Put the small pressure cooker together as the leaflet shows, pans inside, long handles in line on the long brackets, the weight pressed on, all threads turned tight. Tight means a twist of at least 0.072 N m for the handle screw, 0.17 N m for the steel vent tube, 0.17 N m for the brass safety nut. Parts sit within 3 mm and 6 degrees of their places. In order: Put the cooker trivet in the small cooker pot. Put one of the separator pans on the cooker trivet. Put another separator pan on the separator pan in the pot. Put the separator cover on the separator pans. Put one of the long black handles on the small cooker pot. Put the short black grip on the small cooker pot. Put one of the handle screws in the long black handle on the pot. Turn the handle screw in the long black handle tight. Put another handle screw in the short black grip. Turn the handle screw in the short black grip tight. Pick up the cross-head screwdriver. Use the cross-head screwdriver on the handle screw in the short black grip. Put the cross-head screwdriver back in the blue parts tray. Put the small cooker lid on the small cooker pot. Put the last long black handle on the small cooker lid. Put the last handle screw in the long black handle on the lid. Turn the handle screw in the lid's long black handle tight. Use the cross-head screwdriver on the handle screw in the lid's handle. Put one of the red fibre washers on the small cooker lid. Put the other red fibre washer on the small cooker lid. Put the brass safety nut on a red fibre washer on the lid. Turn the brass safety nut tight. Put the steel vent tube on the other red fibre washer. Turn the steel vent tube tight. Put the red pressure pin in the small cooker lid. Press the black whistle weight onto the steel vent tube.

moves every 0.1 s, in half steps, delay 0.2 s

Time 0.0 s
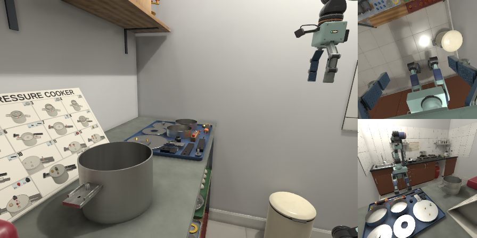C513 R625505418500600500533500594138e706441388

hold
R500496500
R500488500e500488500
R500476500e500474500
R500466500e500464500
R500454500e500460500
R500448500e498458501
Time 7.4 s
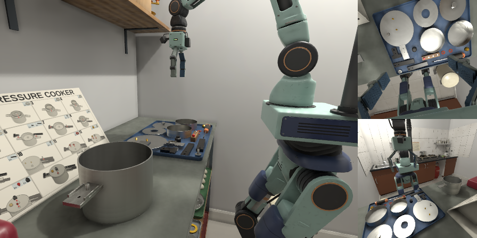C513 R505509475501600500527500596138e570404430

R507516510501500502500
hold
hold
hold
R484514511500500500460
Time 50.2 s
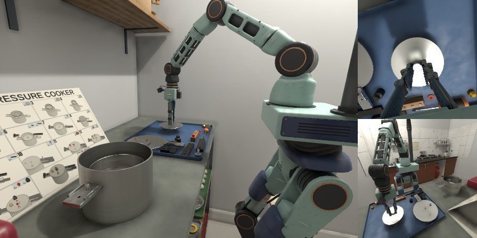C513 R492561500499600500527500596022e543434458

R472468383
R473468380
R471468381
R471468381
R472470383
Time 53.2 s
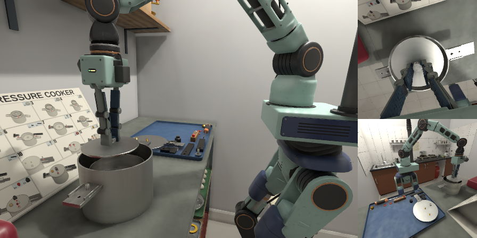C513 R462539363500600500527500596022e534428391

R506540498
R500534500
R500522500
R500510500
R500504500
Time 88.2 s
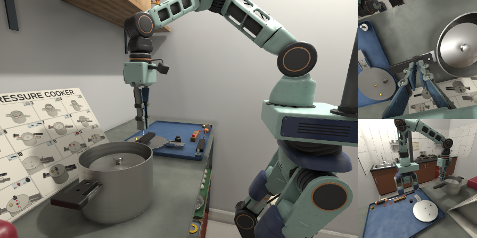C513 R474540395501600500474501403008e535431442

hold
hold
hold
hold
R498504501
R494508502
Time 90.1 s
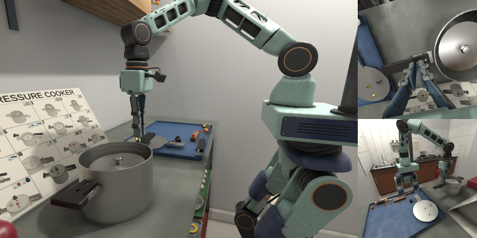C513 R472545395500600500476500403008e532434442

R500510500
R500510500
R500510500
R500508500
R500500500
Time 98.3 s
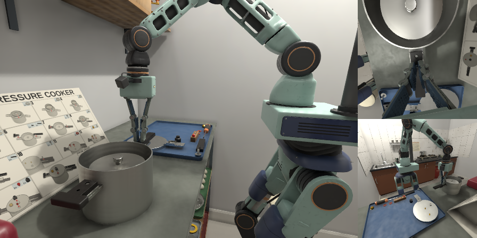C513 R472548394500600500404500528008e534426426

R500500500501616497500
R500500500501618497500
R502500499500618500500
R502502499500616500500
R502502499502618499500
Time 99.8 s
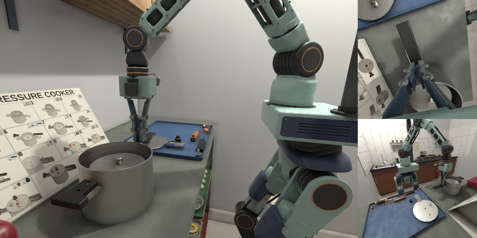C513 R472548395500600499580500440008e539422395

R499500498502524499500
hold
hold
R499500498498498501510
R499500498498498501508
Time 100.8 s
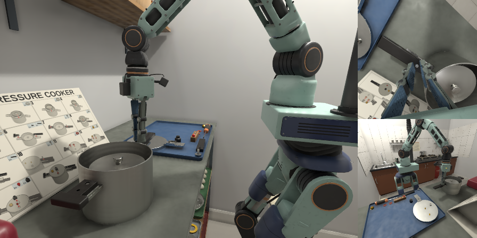C513 R472548394500600499559500420016e539423392

R500500500500386500500
R500500500500382500500
R499500498500380500500
R498500501500382500500
R498500501498382501500e493500546
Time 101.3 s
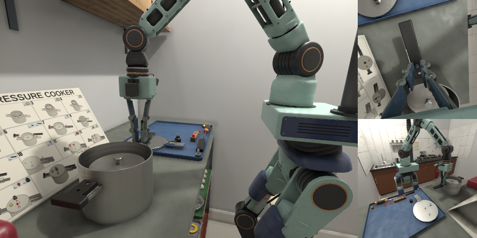C513 R472548394500600500600500499016e538422401

R500500500498382501500
R500500500500382500500
R502500499500382500500
R500500500500382500500
R501500502500384500500
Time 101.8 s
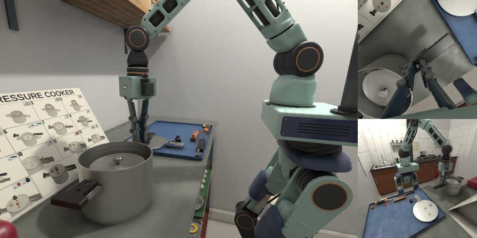C513 R472548394500600500543500590016e537422412

R500500500500382500500
R500500500500384500500
R500500500500382500500
R500500500500382500500
R500500500500380500500e491518547
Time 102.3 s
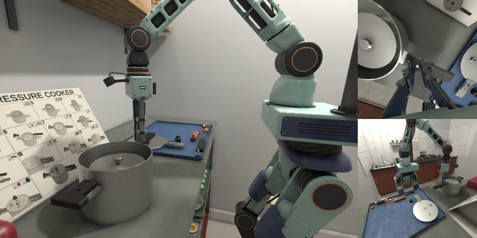C513 R472548395500600500438500579016e535424422

R500502500500380500500
R498502501500382500500
R500500500498384501500
R500500500498382501500
R500500500500384500500
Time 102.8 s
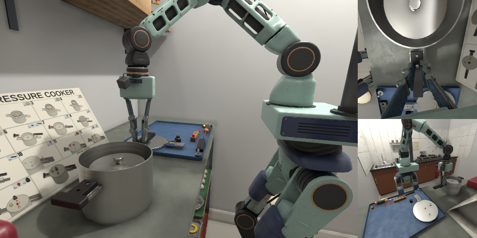C513 R472548394500600500403500477016e533429433

R500500500500382500500
R500500500500390500484
R500500500500434500500
hold
hold
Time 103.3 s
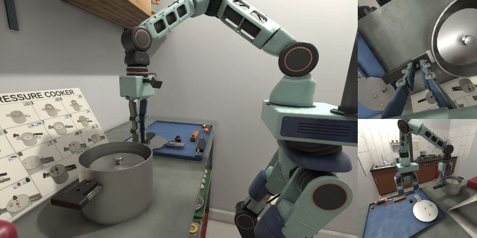C513 R472548395500600500471500404009e531435441

R500500500498508501500
R500500500500550500500
R500500500500594500500e505482475
R500500500502612499500
R500500500500618500500
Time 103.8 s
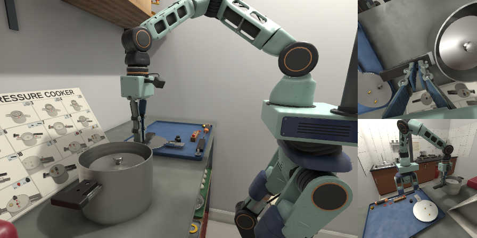C513 R472548395500600500442500418008e532433439

R500500500502620499500
R500500500502618499500
R500502500502618499500
R500502500500616500500
R500502500500618500500
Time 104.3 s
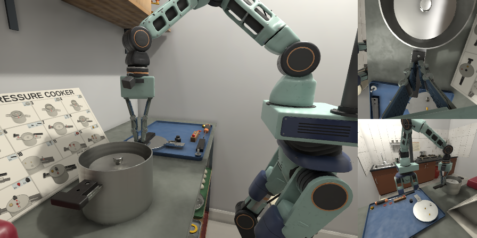C513 R472548395500600500400500507008e534427428

R500502500501618497500
R500502500501618497500e503492466
R500502500502618499500
R500502500500618500500
R500502500500616500500
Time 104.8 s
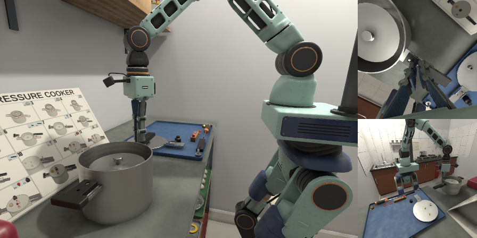C513 R472548395500600500463500593008e536423418

R500502500502616499500
R500502500502620499500
R500502500500616500500
R500502500500616500500
R500502500502620499500
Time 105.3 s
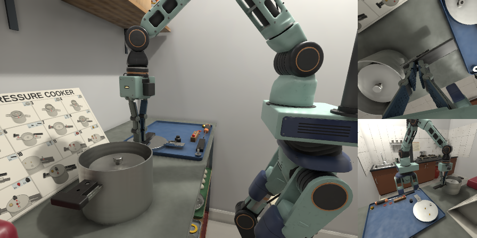C513 R472548395500600500567500574008e537422407

R500502500502616499500e503502469
R500502500500616500500
R500502500500618500500
R500502500502618499500
R500502500502610499500
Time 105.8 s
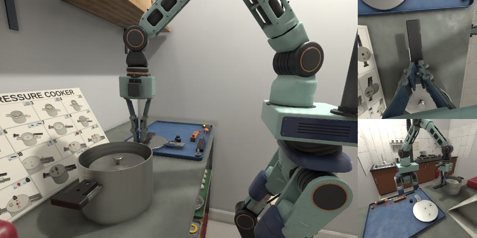C513 R472548395500600499596500470008e539422398

R500502500500566500500
R500502500500524500500
hold
hold
R500502500500498500510
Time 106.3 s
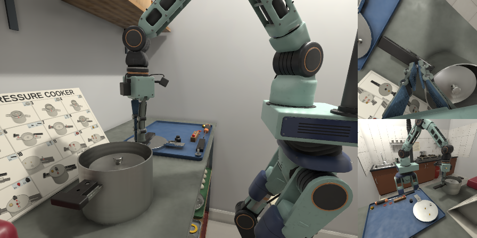C513 R472548395500600499558499419008e539423392

R500502500500498500508
hold
hold
R500500500500490500500
R500500500500450500500
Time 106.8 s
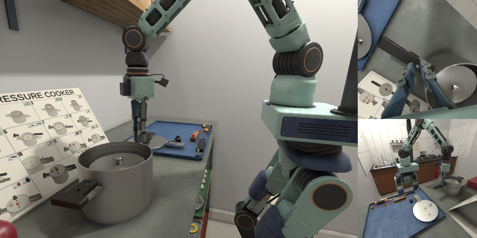C513 R472548395500600500559500419016e539423392

R500500500500406500500
R500500500500384500500
R499500498500380500500
R500500500500384500500
R500500500500382500500
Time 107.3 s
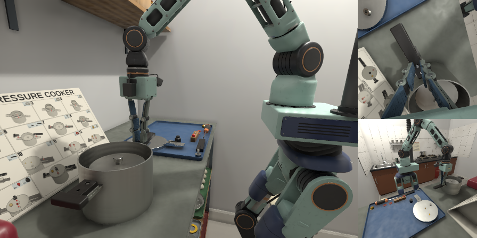C513 R472548395500600500597500477016e538422399

R498500501500382500500
R500500500498382501500
R500500500497384499500
R500500500500384500500e492506545
R500502500500382500500
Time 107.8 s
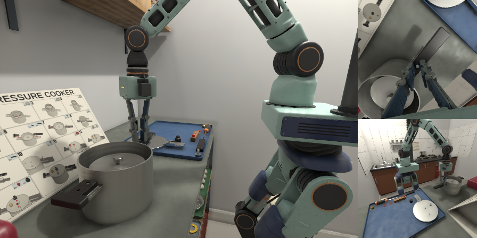C513 R472548395500600500554500584016e537422409

R500500500500380500500
R500500500500384500500
R500500500500384500500
R500500500500382500500
R500500500500380500500
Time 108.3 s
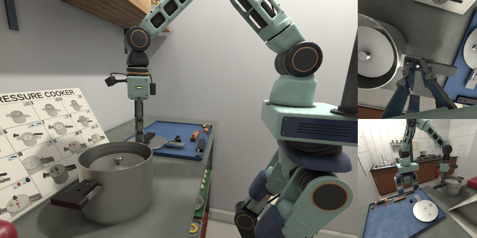C513 R472548394500600500457500590016e535424420

R500500500500384500500
R500500500498384501500
R500500500498382501500
R500502500500382500500
R500500500500382500500e491526543
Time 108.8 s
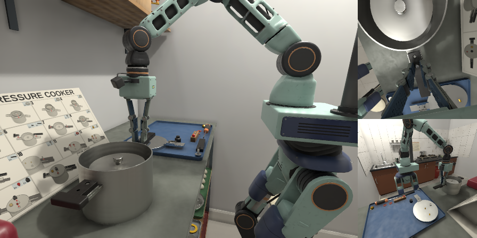C513 R472548394500600500401500488016e534428431

R500500500500382500500
R499500503498382501500
R500502500498390501484
R500500500500430500500
R500500500500476500500
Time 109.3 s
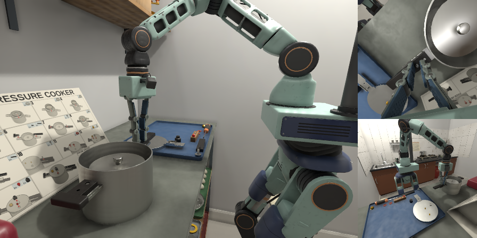C513 R472548395500600500456500410016e531435441

hold
R500500500500510500500
R500500500500550500500
R500500500500594500500
R500500500502614499500e506476467
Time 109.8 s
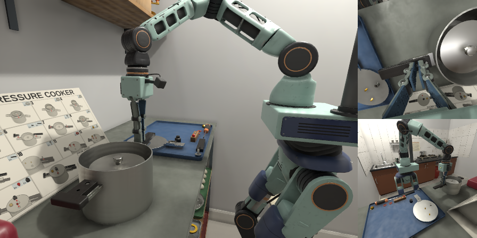C513 R472548394500600500468500405008e532434441

R500500500502618499500
R500500500502618499500
R500500500502616499500
R500500500502618499500
R500500500502618499500
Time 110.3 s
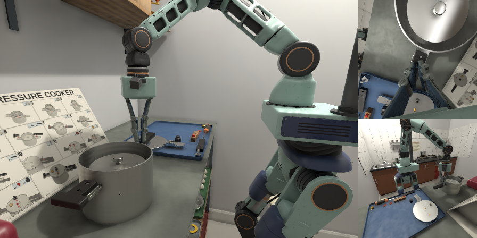C513 R472548394500600500400500495008e533428430

R500500500502618499500
R500500500500618500500
R500500500500618500500
R500500500499618498500e504492468
R500500500501618497500
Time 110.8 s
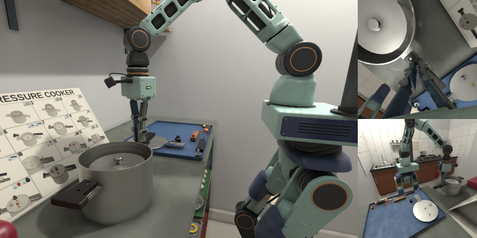C513 R472548395500600500443500582008e535424419

R500500500502616499500
R500500500502616499500
R500500500500620500500
R500500500500620500500
R500500500503616501500
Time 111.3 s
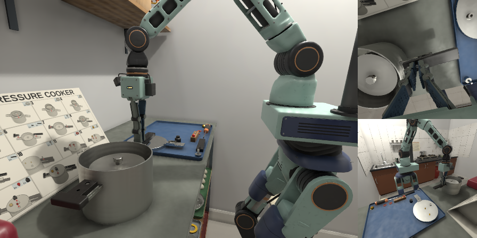C513 R472548395501600499549500587008e537422409

R500500500502616499500
R500500500500618500500e504500471
R500500500500620500500
R500500500502616499500
R500500500502618499500
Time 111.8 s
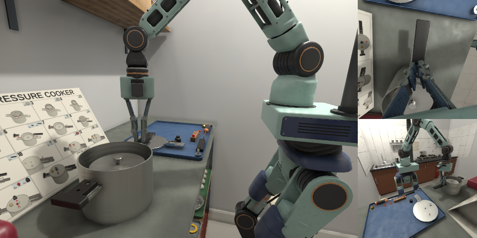C513 R472548395500600499598500482008e538422400

R500500500501608502500
R500500500501570502500
hold
hold
hold
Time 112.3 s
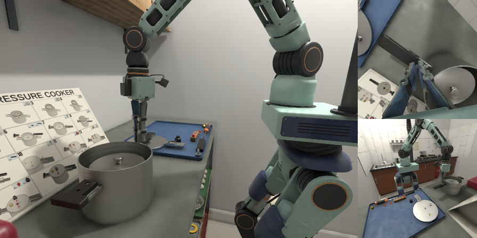C513 R472549395500600500559500419008e539422392

R500500500500500500510
R500500500500500500508
hold
hold
R500500500500474500500
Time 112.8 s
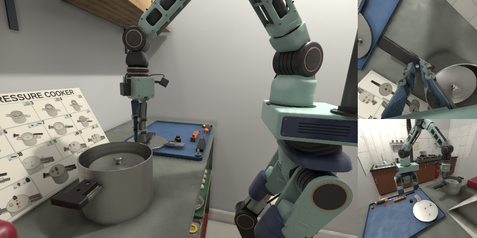C513 R472548395500600500559500419016e539422392

R500502500500426500500
R500502500500392500500
R501500502500384500500
R498500501500382500500
R500500500500382500500
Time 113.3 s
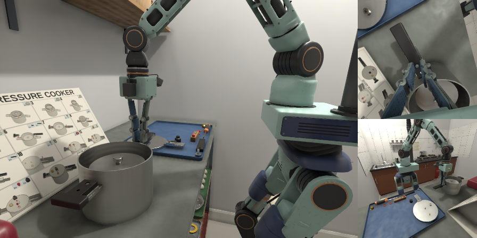C513 R472548395500600500597500477016e539422398

R500502500500380500500
R500500500500380500500
R500500500500382500500e493504546
R500502500499384498500
R500500500499384498500
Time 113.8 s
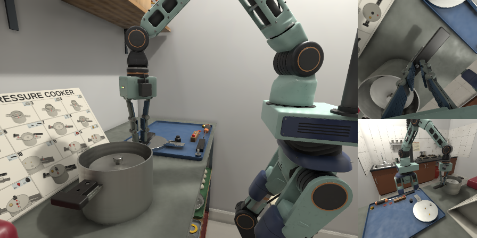C513 R472548394500600500562500578016e537422409

R500500500498382501500
R500500500498382501500
R500500500500382500500
R499502498500382500500
R500500500500384500500
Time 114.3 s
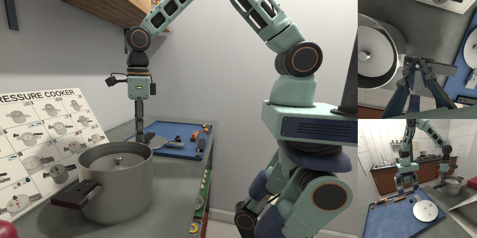C513 R472548395500600500456500590016e535424420

R501500502500384500500
R500500500498384501500
R500500500498384501500
R500502500500382500500
R500500500500382500500
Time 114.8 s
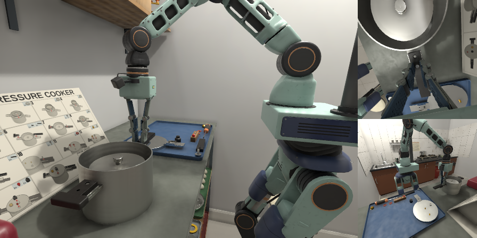C513 R472548395500600500400500499016e534428430

R500500500500382500500e492526545
R500500500498382501500
R500500500498384501500
R500500500499408503484
R500502500500456500500
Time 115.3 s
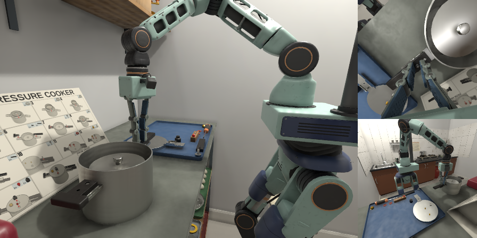C513 R472548394500600500457500410016e531434441

R500500500500490500500
R500500500500500500500
hold
hold
R500500500500526500500
R500500500500574500500
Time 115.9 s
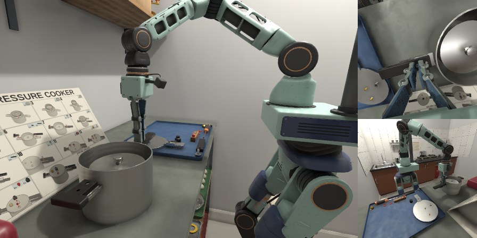C513 R472548395500600500475500403008e531436442

R500500500500608500500
R499502498502616499500
R499502498502616499500
R499502498502620499500e505482465
R500502500500616500500
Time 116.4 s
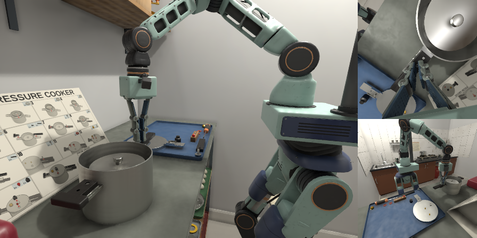C513 R472548395500600500412500452008e533429433

R500502500499618498500
R499502498499618498500
R499502498502618499500
R499502498502618499500
R499502498502618499500
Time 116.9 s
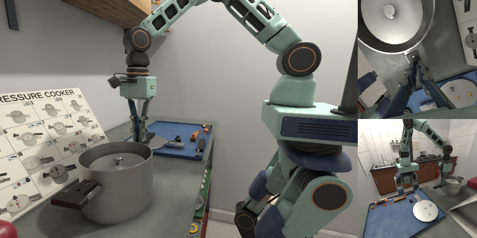C513 R472548395500600500426500567008e535425423

R500502500500616500500
R500502500500618500500
R500502500500618500500
R500502500502618499500
R500502500502616499500
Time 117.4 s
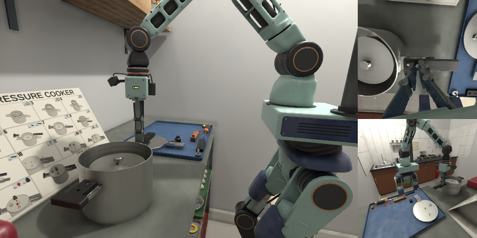C513 R472548395500600499529501596008e537422412

R500502500500618500500e503500469
R500502500500618500500
R500502500500618500500
R500502500502616499500
R500502500502616499500
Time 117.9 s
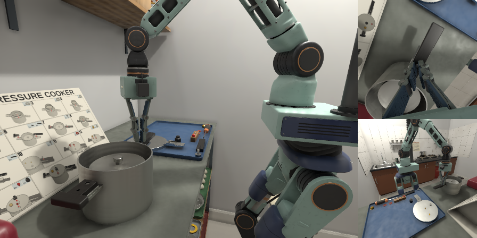C513 R472548395500600499599500515008e538422403

R500502500500618500500
R500502500500618500500
R500502500502590499500
R500502500502542499500
hold
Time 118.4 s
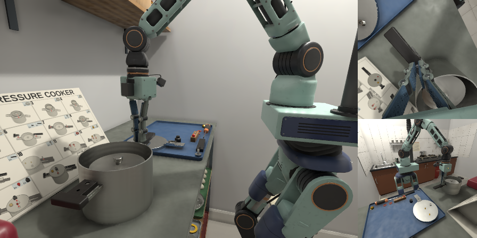C513 R472548395500600499567500426008e539423393

hold
R500502500500500500510
R500502500500500500508
hold
hold
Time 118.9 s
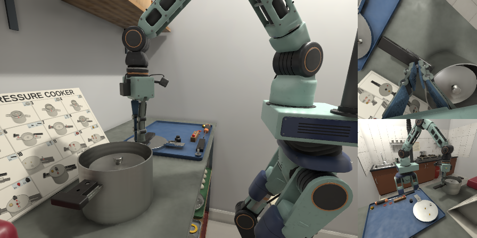C513 R472549395500600500558500419014e539423392

R500502500500490500500
R500502500500448500500
R501502502500404500500
R501502502500386500500
R500500500500382500500
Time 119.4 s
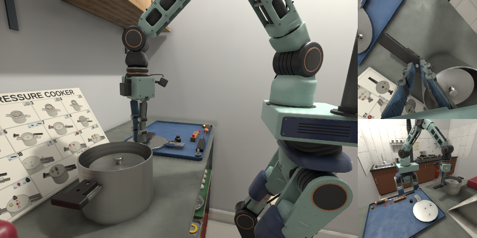C513 R472548394500600500578500437016e539422395

R500500500500382500500
R498500501500384500500e493500546
R498500501500382500500
R500500500497382499500
R501500497499382498500
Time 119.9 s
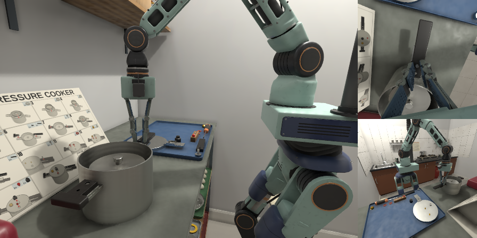C513 R472548395500600500590500543016e538422406

R500500500500382500500
R500500500498382501500
R500500500498380501500
R500500500500384500500
R500500500500382500500
